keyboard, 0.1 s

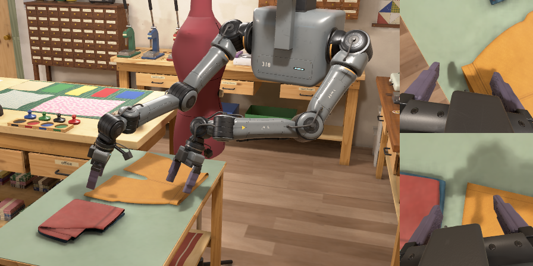R -360 716 1470, -32 95 1, 4 0 100, 94. L -66 714 1432, -38 88 -27, -58 0 81, 94. Base. Camera 795, 0 35 94, 100 -1 0

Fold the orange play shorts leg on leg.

R> f5 L> f6
